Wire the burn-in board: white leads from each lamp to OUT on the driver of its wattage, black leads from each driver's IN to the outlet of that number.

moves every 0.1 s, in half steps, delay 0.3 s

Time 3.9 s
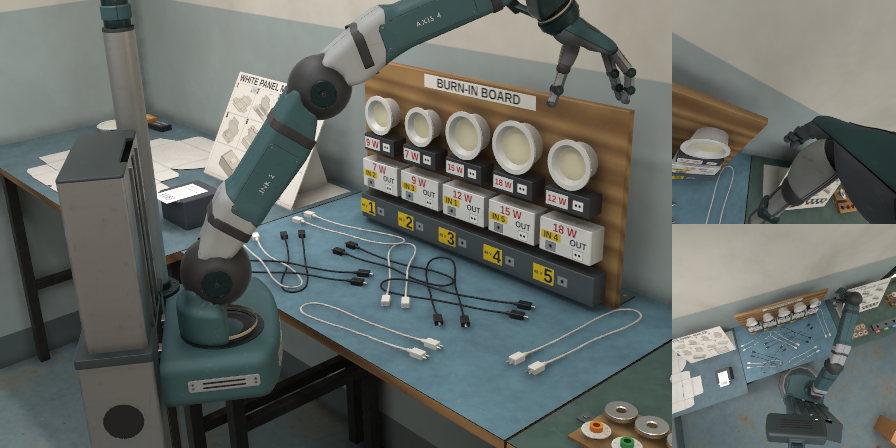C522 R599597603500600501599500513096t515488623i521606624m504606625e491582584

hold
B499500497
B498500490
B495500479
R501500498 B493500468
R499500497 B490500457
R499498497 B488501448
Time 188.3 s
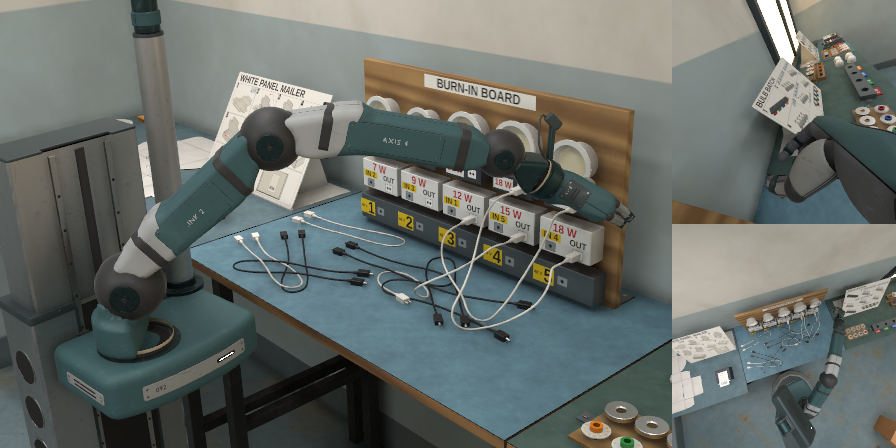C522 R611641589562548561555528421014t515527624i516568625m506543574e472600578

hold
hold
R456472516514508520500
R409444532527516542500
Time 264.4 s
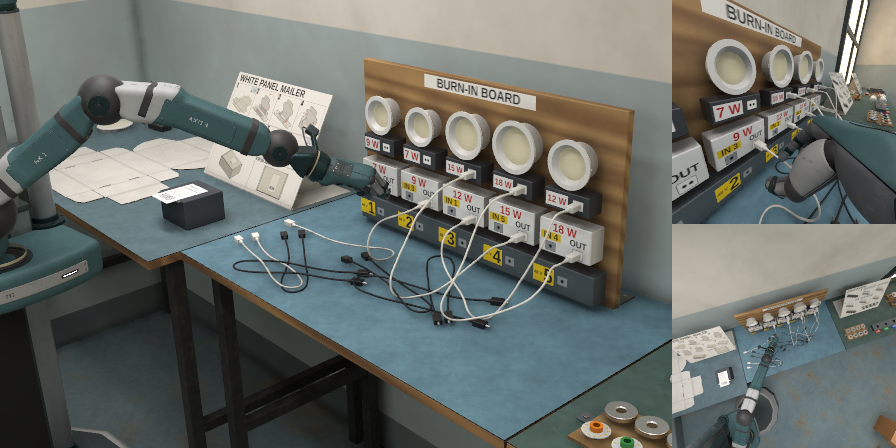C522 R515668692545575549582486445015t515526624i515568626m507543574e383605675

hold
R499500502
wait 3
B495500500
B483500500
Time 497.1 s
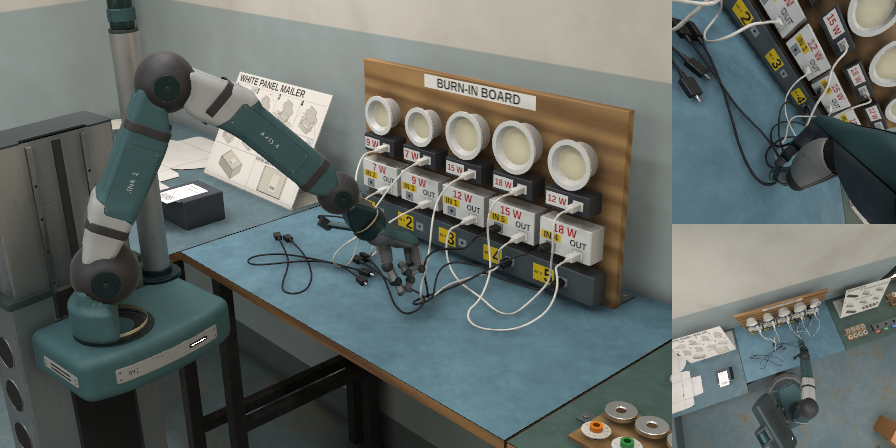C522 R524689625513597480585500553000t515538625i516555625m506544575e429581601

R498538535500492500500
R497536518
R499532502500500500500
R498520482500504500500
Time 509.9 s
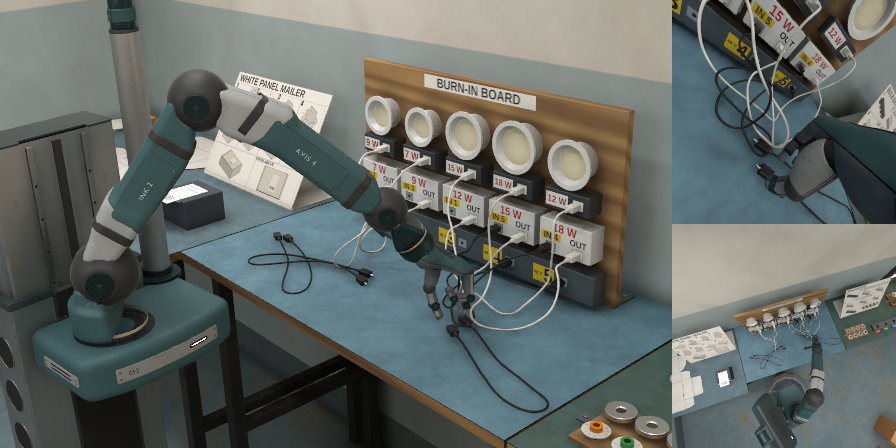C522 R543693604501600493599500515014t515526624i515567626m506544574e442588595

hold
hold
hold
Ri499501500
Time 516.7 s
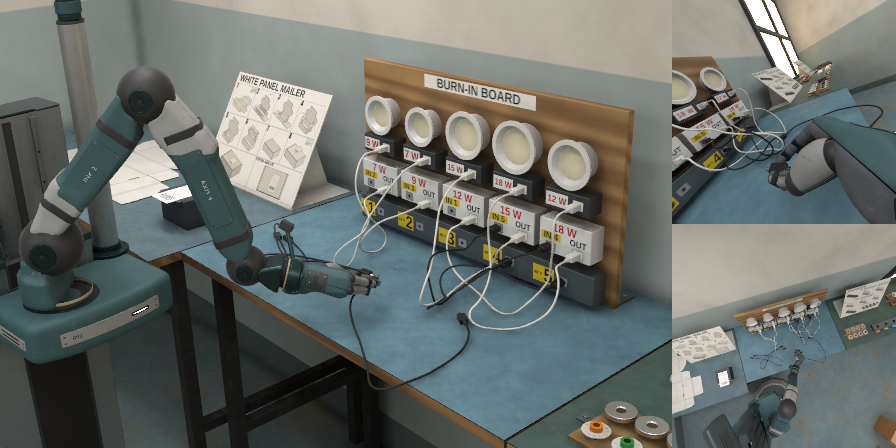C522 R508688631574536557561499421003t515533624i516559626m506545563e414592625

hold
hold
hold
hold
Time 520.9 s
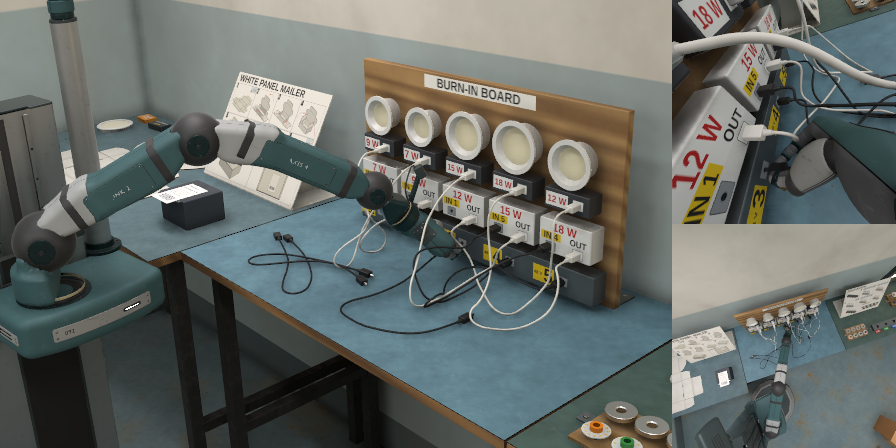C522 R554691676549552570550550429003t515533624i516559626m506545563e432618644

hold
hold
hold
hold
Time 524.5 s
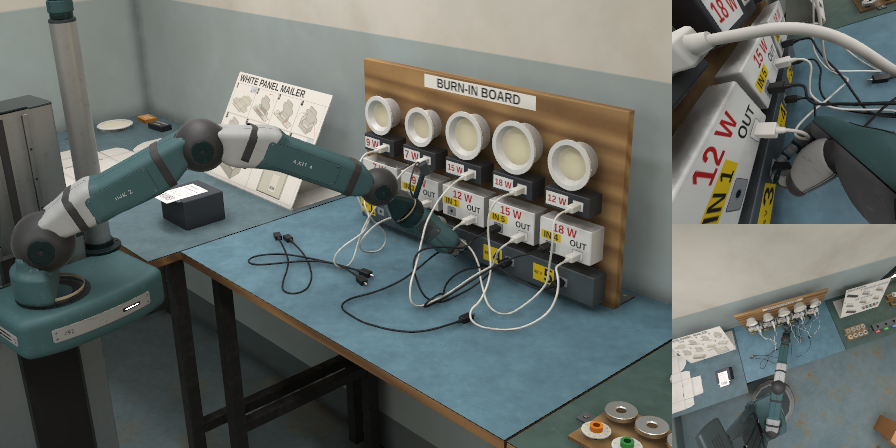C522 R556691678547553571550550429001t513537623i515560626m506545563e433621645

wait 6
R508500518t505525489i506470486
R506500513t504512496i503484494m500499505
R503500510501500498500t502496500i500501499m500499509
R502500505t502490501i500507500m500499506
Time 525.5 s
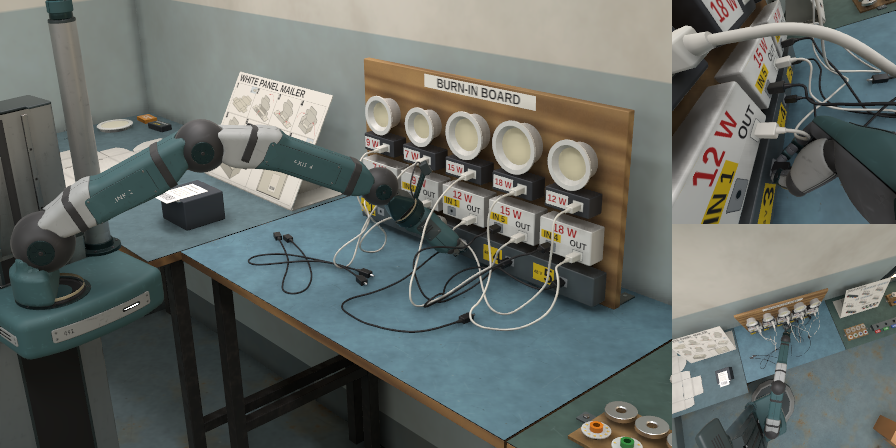C522 R556691678547553571550550429001t513536623i515560626m506545563e434622645

R500498500t502489501i500508500m500500503
R496494494501500498500t503489501i500507500m500500502
R492490488501502498500t503492501i500505500
R485486482500502500500t501497501i499501500m500500502
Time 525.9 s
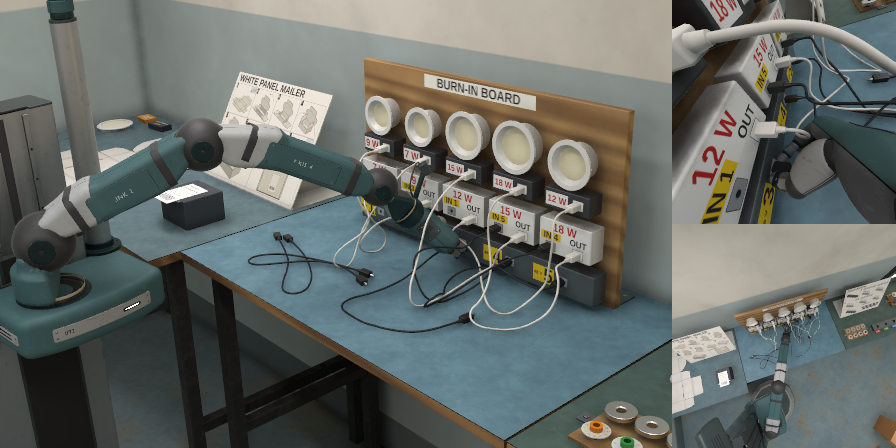C522 R556691678547553571550550429005t513533623i515563625m507543570e433621645

R474480473500502500500t500501500i500499500m500500502
R456474469500504500500t499503500i500498500
R429470467
R407472470
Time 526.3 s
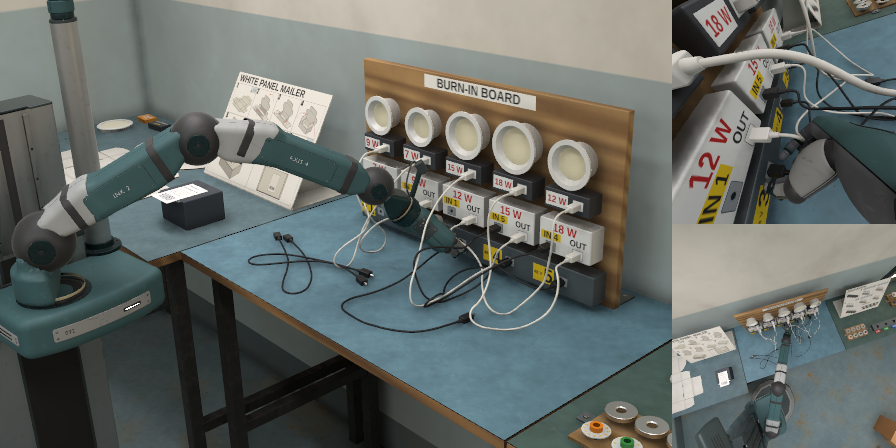C522 R555689676548552570550550429019t516523625i515570625m507543572e432618644

R398472464499502502500
R398472458499504502500
R401472457499504502500
R399472461499504502500
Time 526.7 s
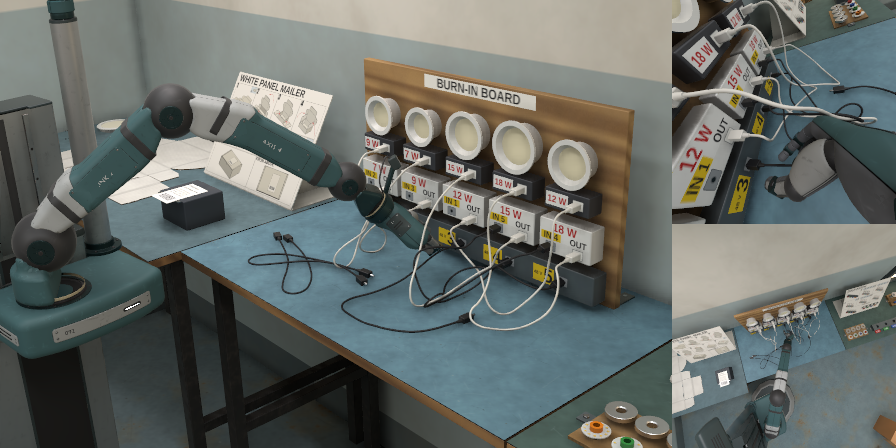C522 R539683668550552569548549428015t515525625i515568625m507543574e422603640

R396472470
R393472477499502502500
R392472481
R399474486
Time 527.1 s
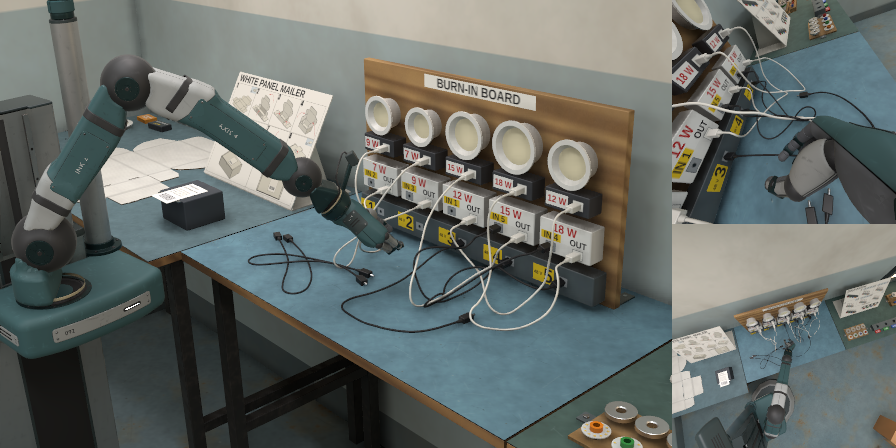C522 R521678660552552568546549426015t515526625i515568625m507543574e406589636

R433484492
hold
hold
hold
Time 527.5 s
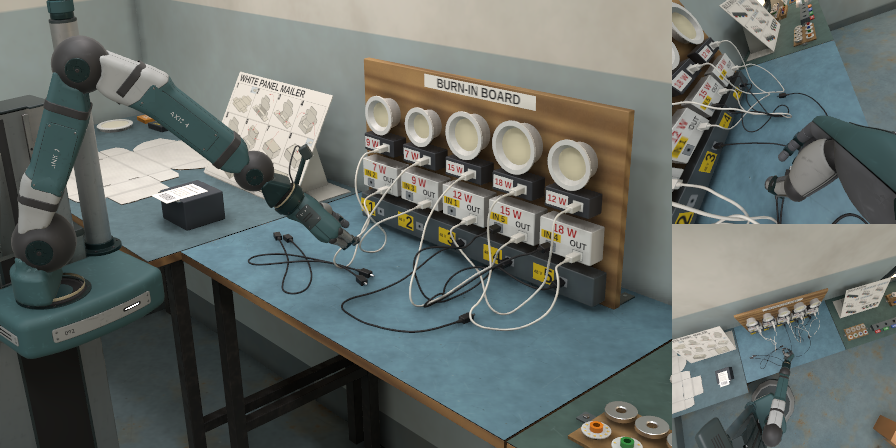C522 R498672655553552567545549426015t515526625i515568625m507543574e387579633

hold
hold
hold
B504500500
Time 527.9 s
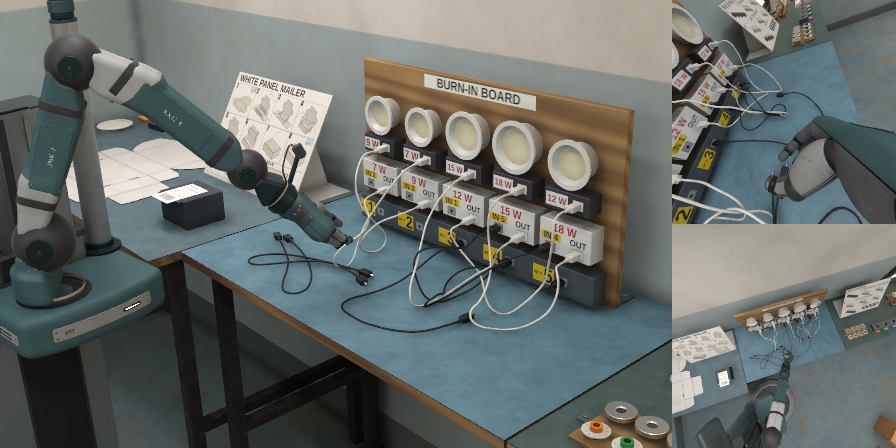C522 R496672655552553567545549426015t515526625i515568625m507543574e384578633

B516500500
B533500500
B547500500
B553500500
B552500500
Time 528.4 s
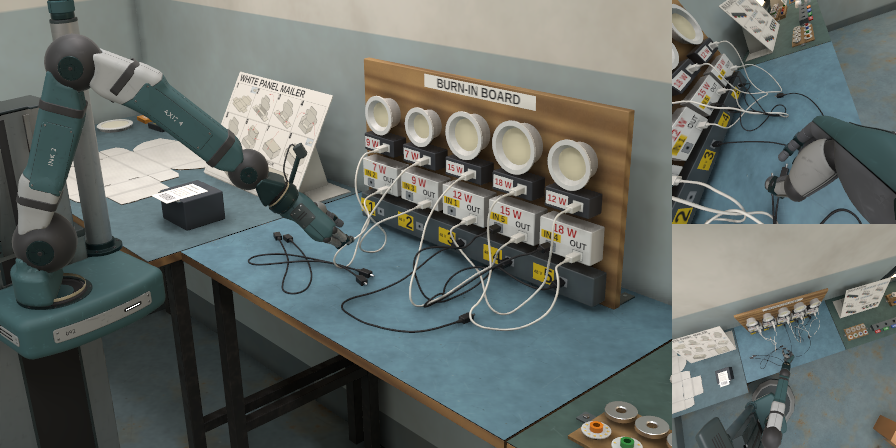C522 R498671654552553567545549426015t515526625i515568625m507543574e386578631

B545500500
B531500500
hold
hold
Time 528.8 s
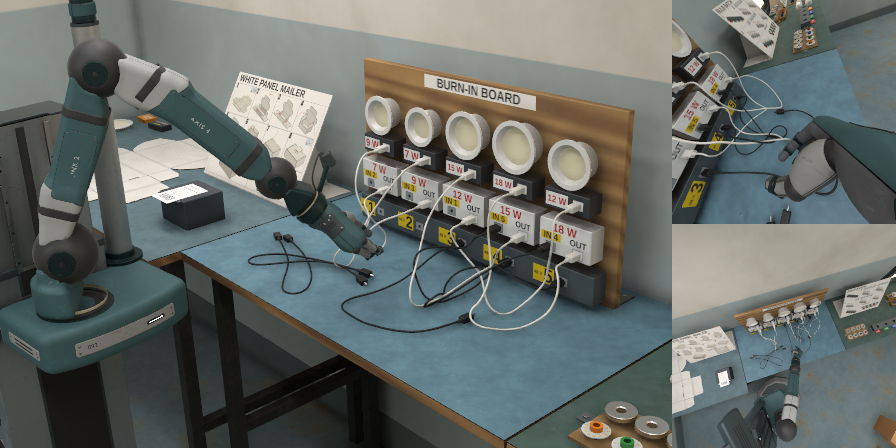C522 R512672639552553567545549426015t515526625i515568625m507543574e400578617

hold
hold
hold
hold
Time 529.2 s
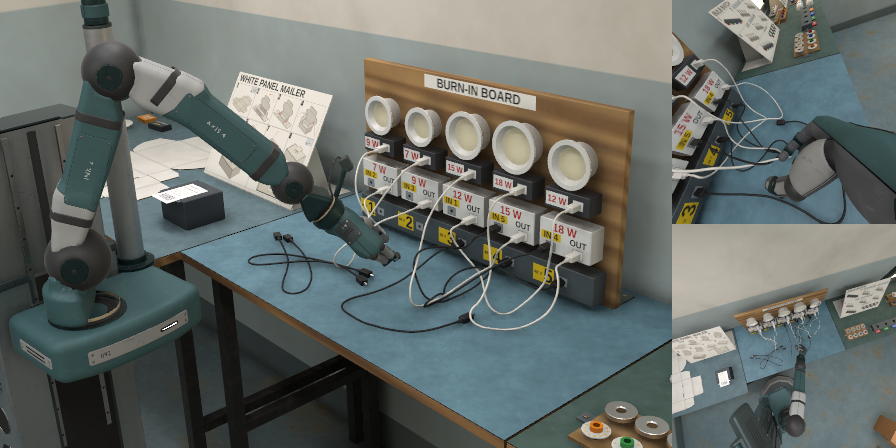C522 R518672634552553567545549426015t515526625i515568625m507543574e406578611

R492468523512514532500
R483436545521530563500
R476428559521542580500
R474448563511548585500
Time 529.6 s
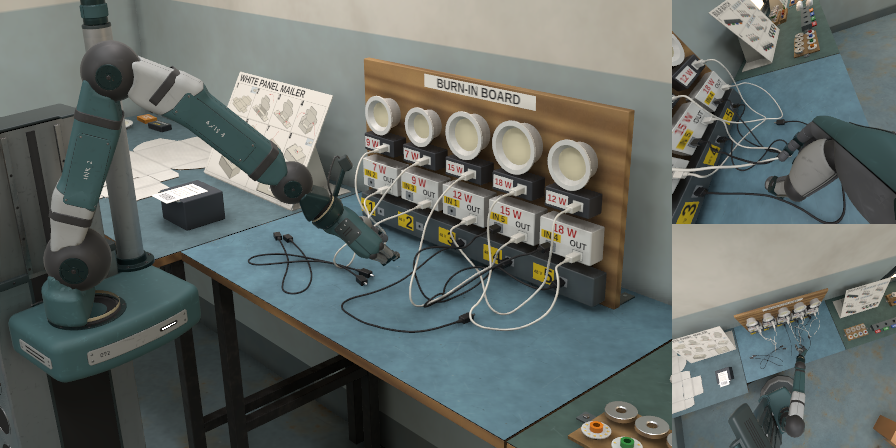C522 R518672634552553567545549426015t515526625i515568625m507543574e406578611

R475480568498550585500
R475508572486552582500
R475544574473552578500
R478576571462550573500
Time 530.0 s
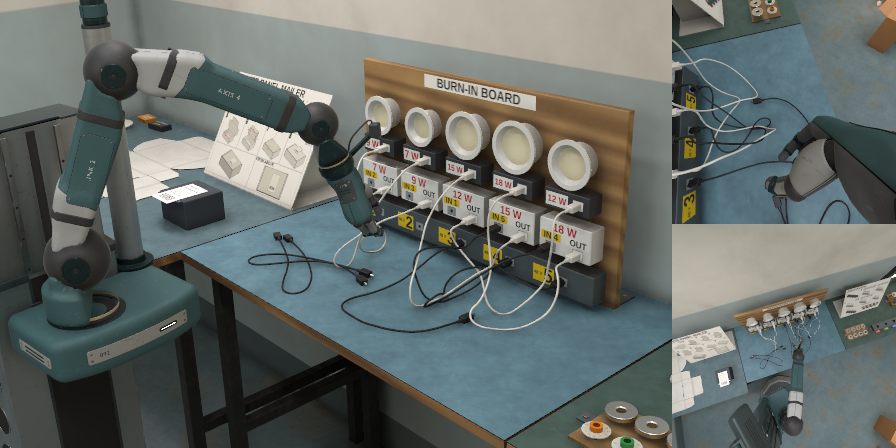C522 R513661643539568562494569428015t515526625i515568625m507543574e408579614

R479602567453544568500
R482614560448538560500
R487586540460524539500
R494542515
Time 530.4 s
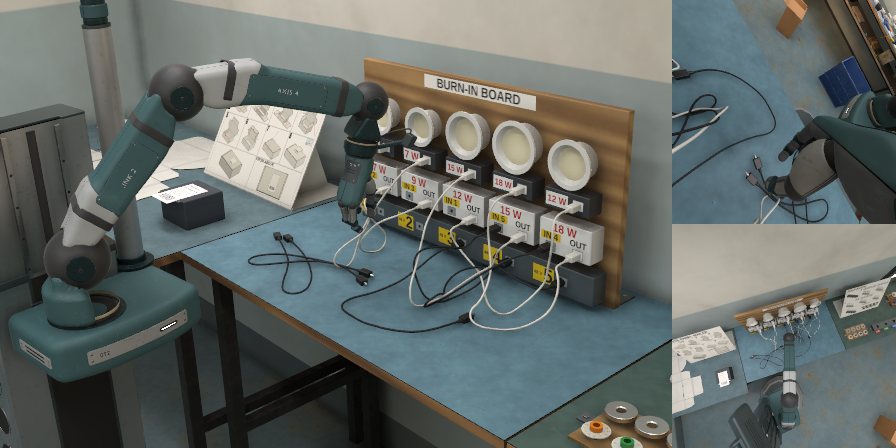C522 R507669657514591538436538433015t515526625i515568625m507543574e432595628

R496506499497502503500
R500500496
hold
hold
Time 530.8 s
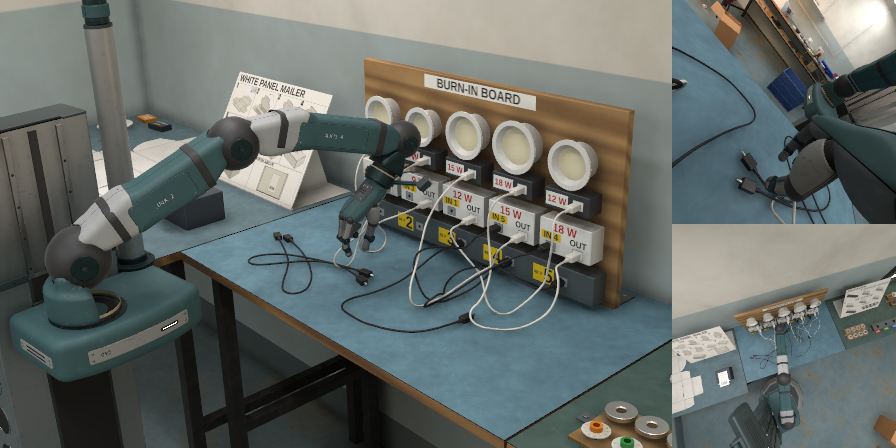C522 R503686665492599511419500441015t515526625i515568625m507543574e448620641

hold
R512522507
R522544515
R523552517
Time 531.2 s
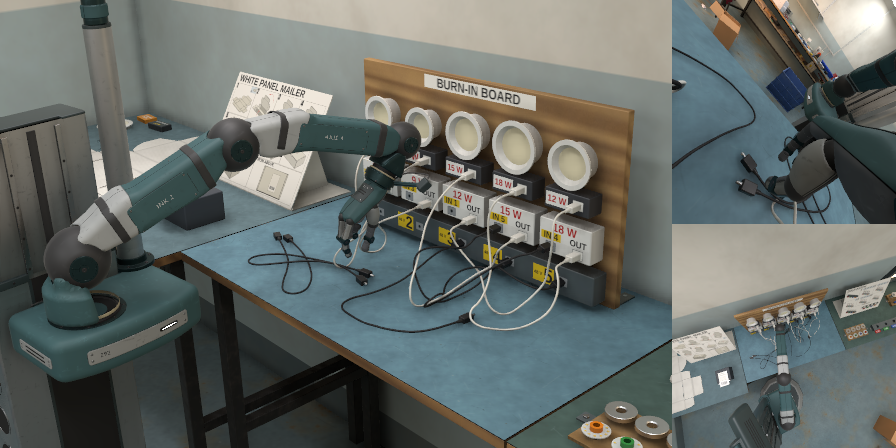C522 R503686664491599511419500441015t515526625i515568625m507543574e449620641

R517546513
R506538507
R501534503
R500520500
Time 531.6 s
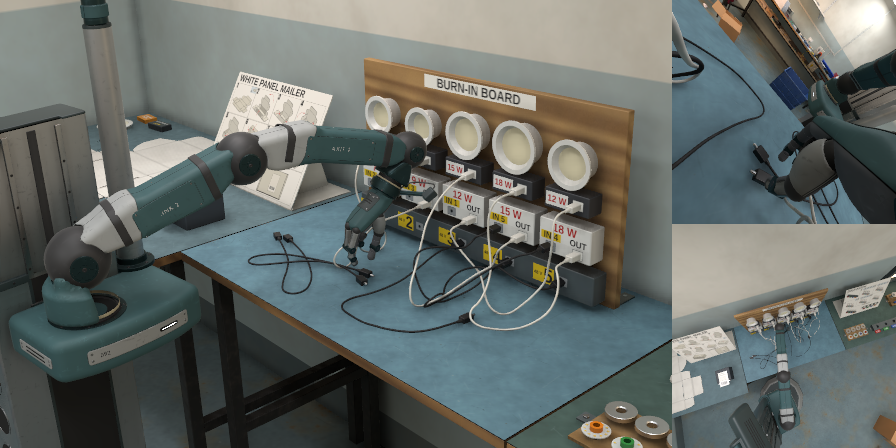C522 R506691666491599511419499441015t515526625i515568625m507543574e452629643

hold
hold
R500504500
hold
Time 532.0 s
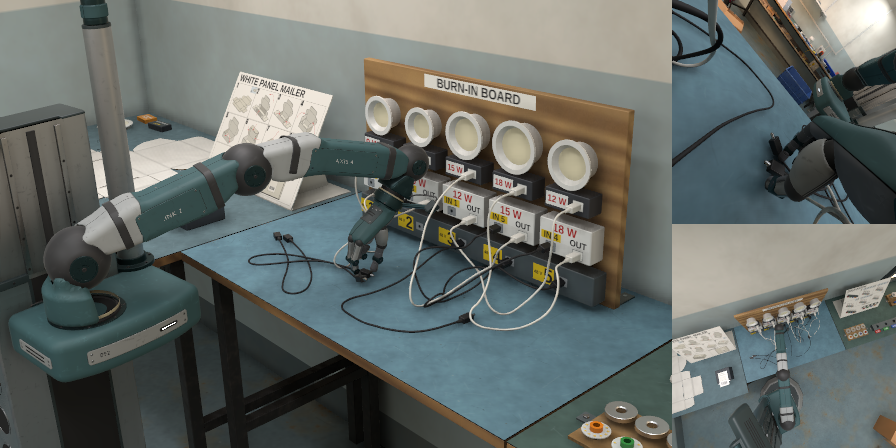C522 R507699668491599511419499441015t515526625i515568625m507543574e453634644

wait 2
Rt500505500i500496500
hold
Rt500505500i500496500
Rt500505500i500495500
Rt500505500i500494500
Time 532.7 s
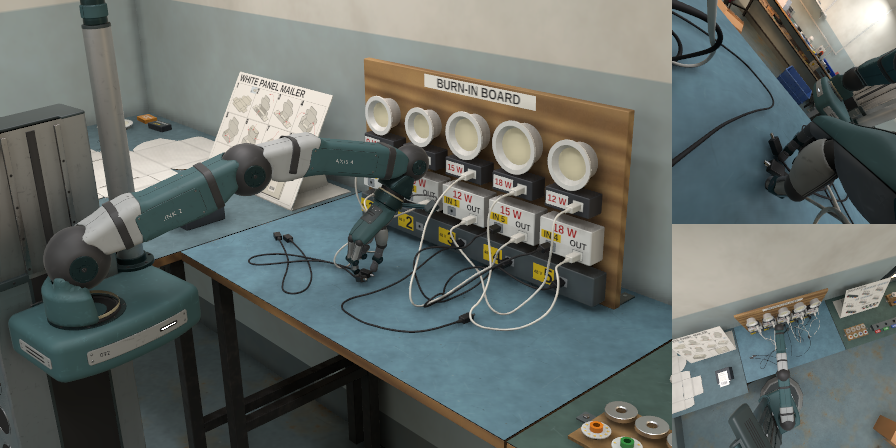C522 R507699668491599511419499441015t515526625i515567625m507543574e453634644

Rt500505500i501494500
Rt500503500i500498500
Rt500506498i501493498
Rt501511497i502488497m500500497
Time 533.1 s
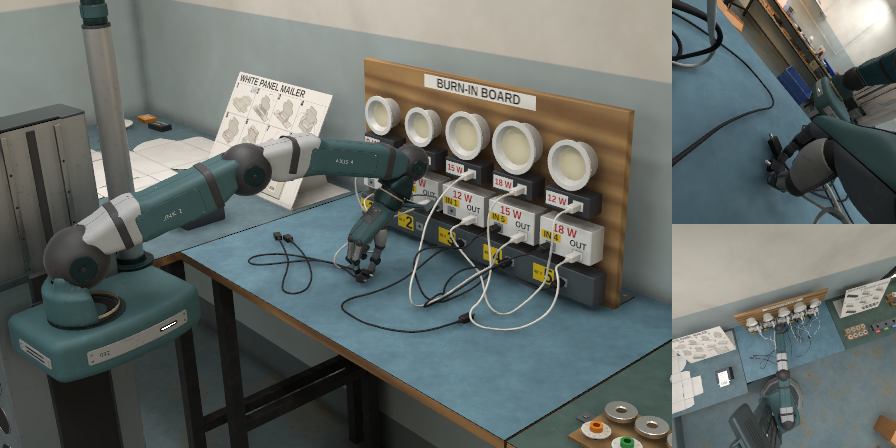C522 R507699668491599511419499441005t515533625i515563626m507543574e453634644

Rt501514495i502485495
R497492497m500500497
R490476492t501513496m500500497
R481462487m500500497
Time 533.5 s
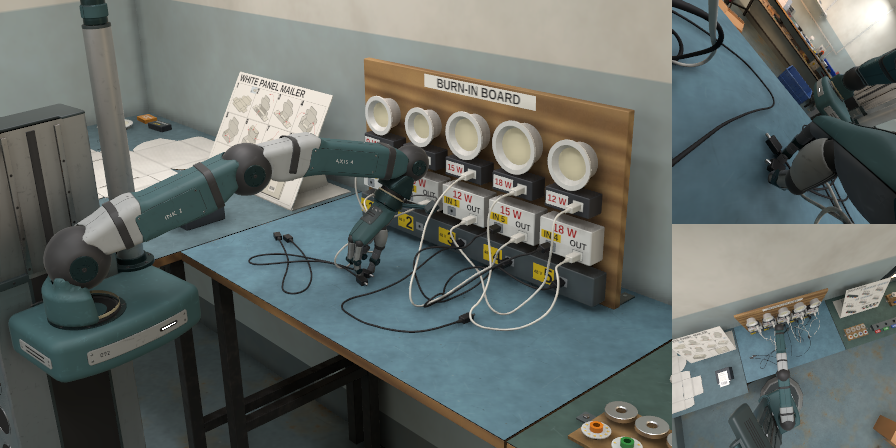C522 R507699668492599511419500441003t515534625i515562626m507543573e453633643

R480456484i502487496m500500497
R485464488
R492482493m500500497
hold
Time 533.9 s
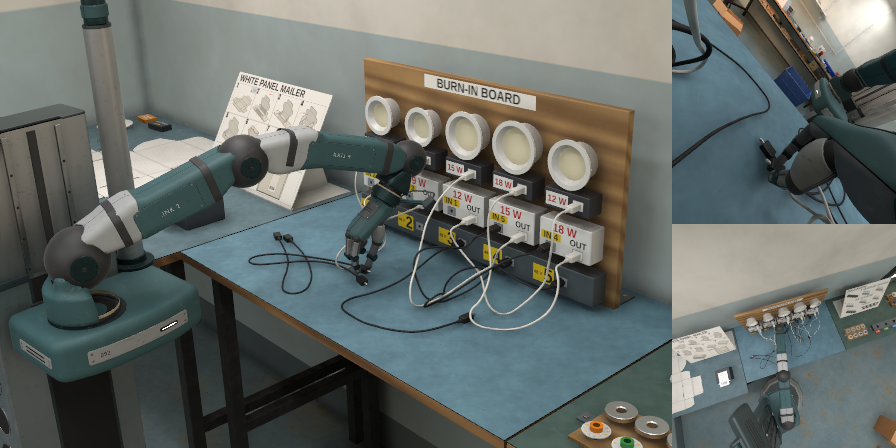C522 R505695666492599511419500441002t515535624i515561626m507544569e451628642

hold
Rm500501497
hold
hold
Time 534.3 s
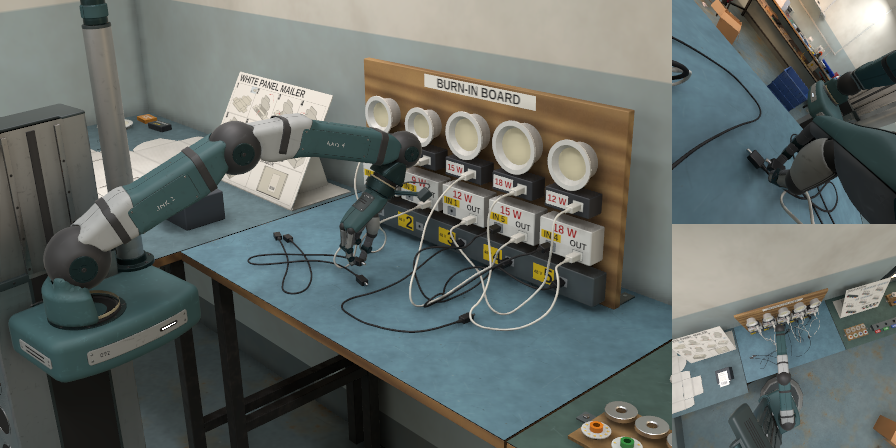C522 R503691665492599511419500441002t515535624i515561626m507544566e449622641

hold
R493490485516488491500
R486484469532474482500t501517494i503482493
R479476460538466478500t502519494i504480493
R478480462534464476500t502519493
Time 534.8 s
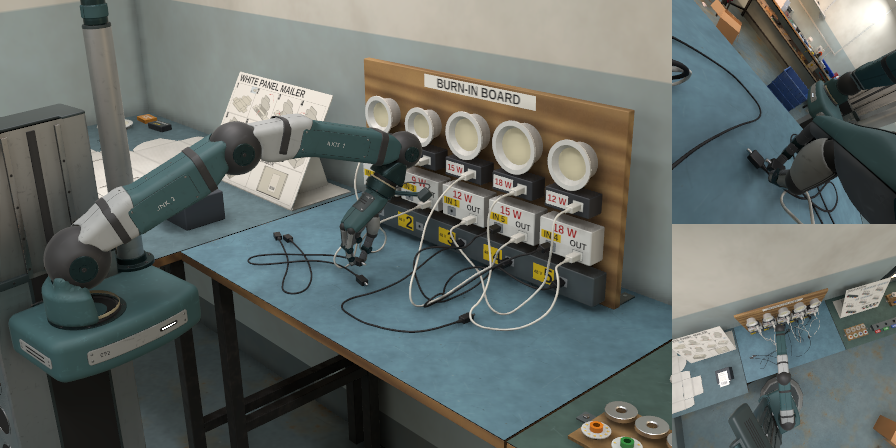C522 R503691665491599511419500441003t515535624i515561626m507545563e449622641

R482482468532462476500
R484484468529460474500
R489488472526458476500
R491492478522456476500
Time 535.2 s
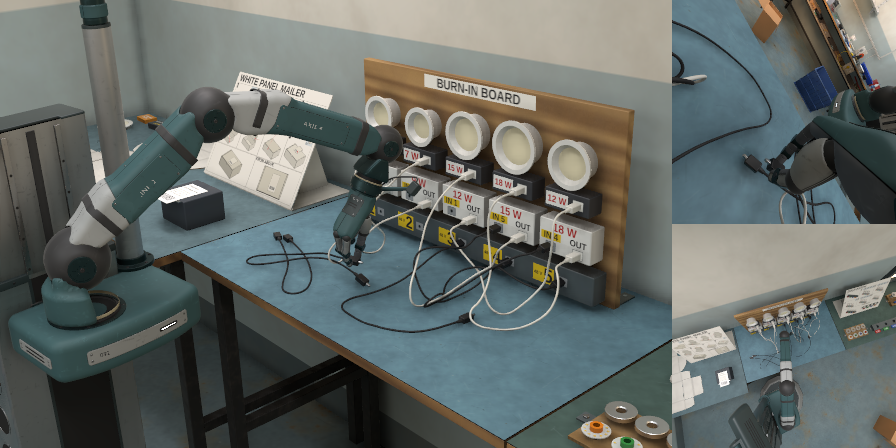C522 R501688659499595531432522430002t515535624i517560626m507545563e438602632

R494492481519454477500
R495494483515454476500
R499496487513452477500
R500498489508450477500
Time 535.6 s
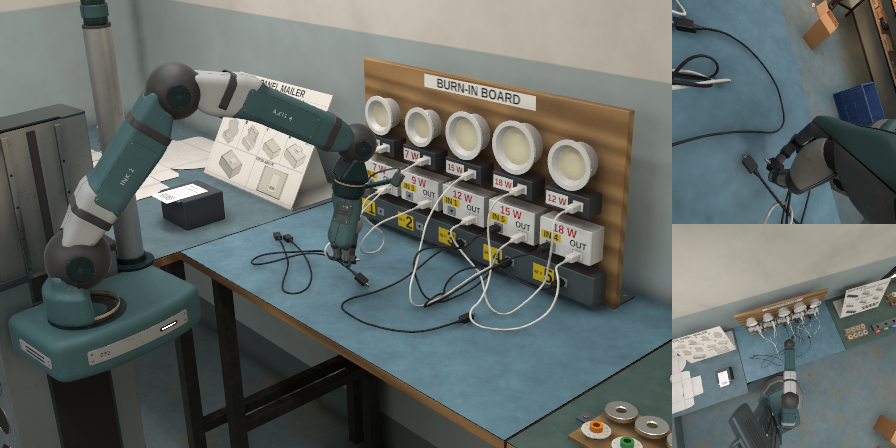C522 R499685653503587550460547421002t516536624i518561626m507545563e426589624

R502498490506450477500
R504498489505452476500
R502498490503452475500
R502500490501450475500
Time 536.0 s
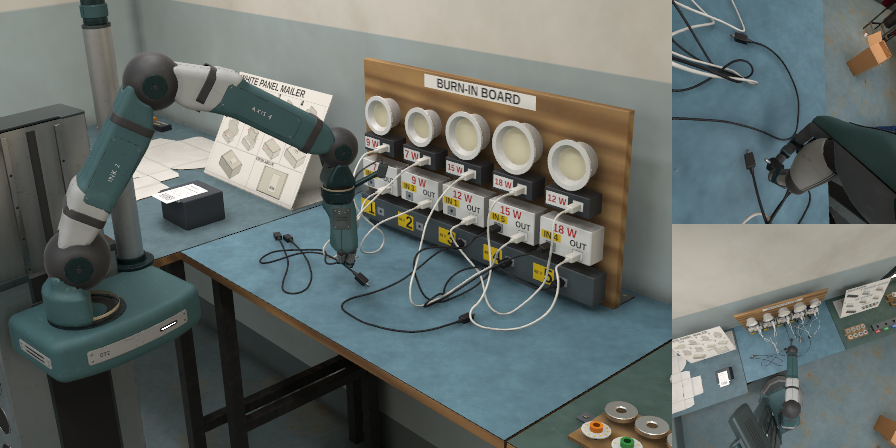C522 R498683651498581559497559419002t516536624i518561626m507545563e419584620

R503498491496450475500t503518494i501480492
R503498491495452475500
R501498492493452474500
R500498494491452473500
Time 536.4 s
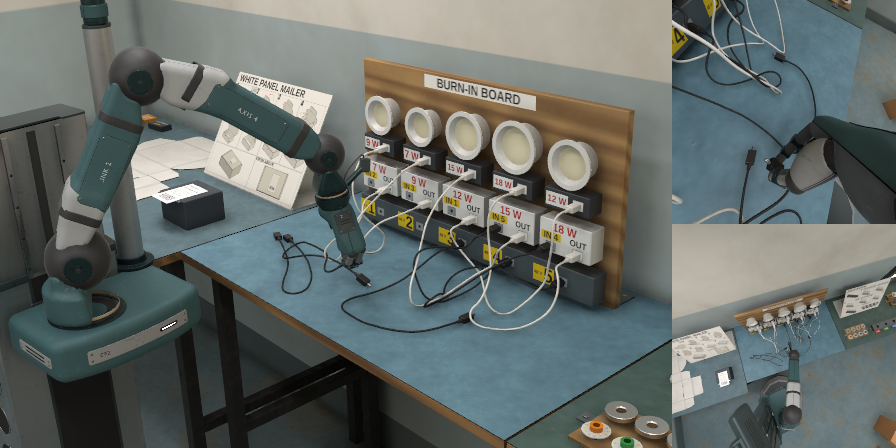C522 R498683648489580559539558428002t516536624i518561626m507545563e414582617

R500496494488452474500
R500496494486454474500
R500498494484454473500
R500498494484456473500
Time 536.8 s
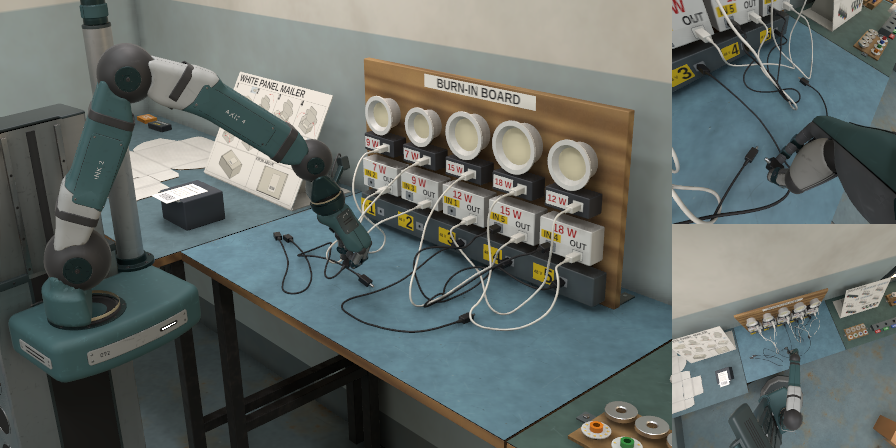C522 R498683647485585550571545446002t517535625i517560626m507545563e410580616

R500498494482456474500
R500496496480456473500
R498498495478458473500
R498498495480462473500
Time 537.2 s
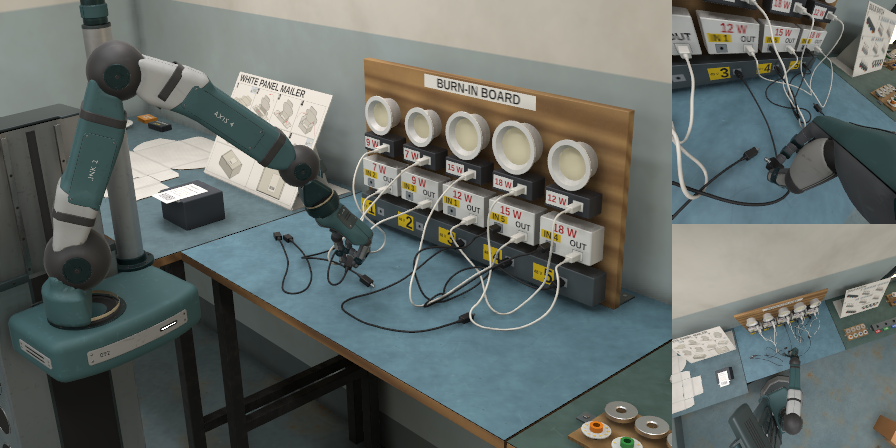C522 R499683645487592537592525469002t517535625i517560626m507545563e407578614

R499498497485476482500
hold
hold
R500500500500500500500
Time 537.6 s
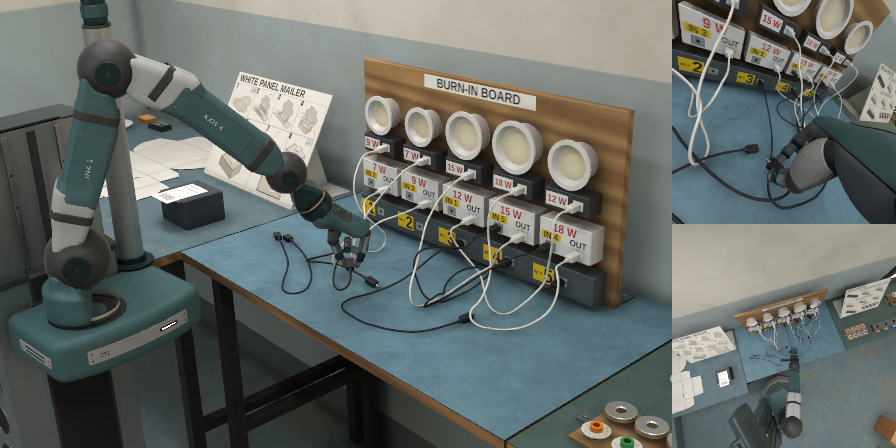C522 R499683643497598520600503496002t517535625i517560626m507545563e403577614

hold
hold
hold
B495500500
B487500500
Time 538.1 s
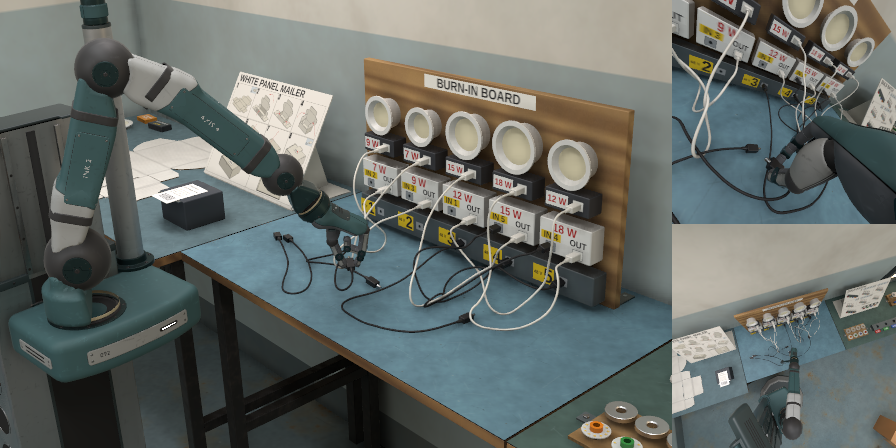C522 R499683643500598517600500501002t517535625i517560626m507545563e403577614

R497500501 B475500500
B465500501
B455500501
B447500501
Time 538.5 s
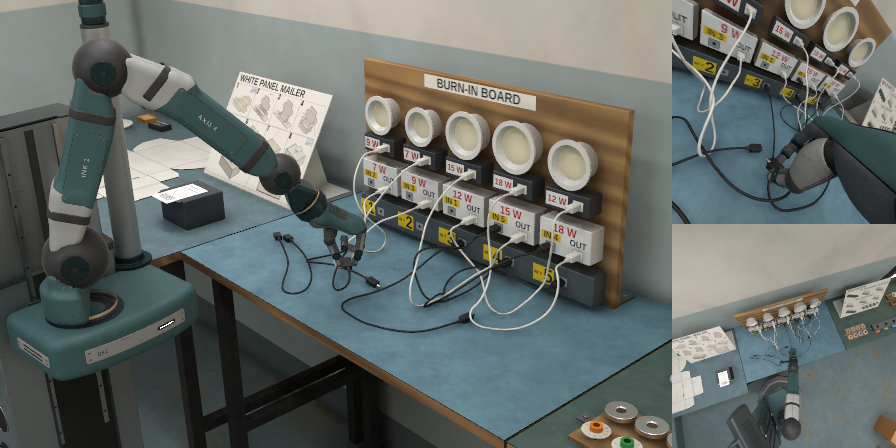C522 R497683645500598517600500501002t517535625i517560626m507545563e401577615

B439500501
B434500502
B430500502
B429500501
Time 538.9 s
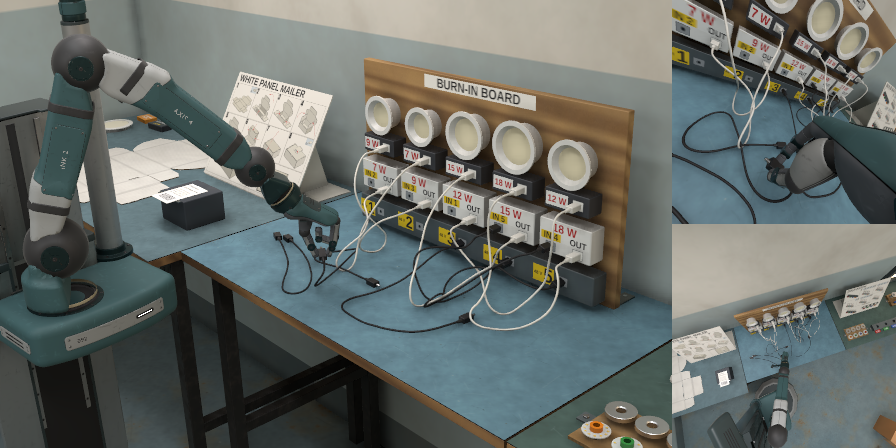C522 R485683657500598517600500501002t517535625i517560626m507545563e389577627

B428500501
B430500501
B433500502
B439500501
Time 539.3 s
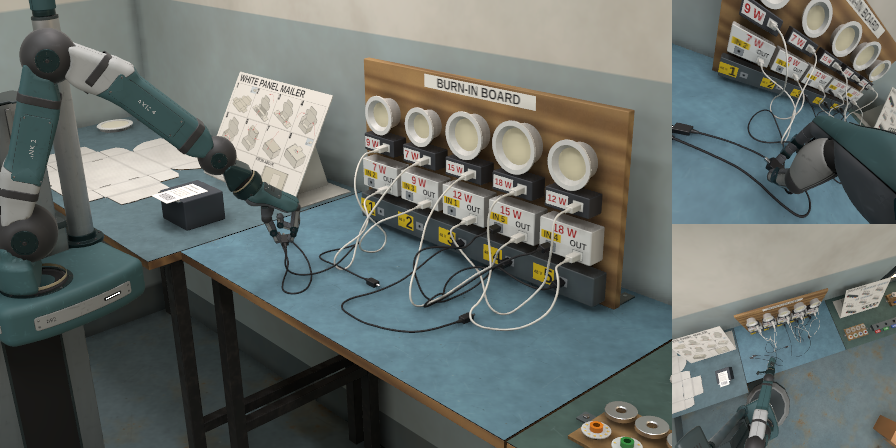C522 R465683677500598517600500501002t517535625i517560626m507545563e369577647

R500500500 B446500501
B454500501
B463500501
B473500501
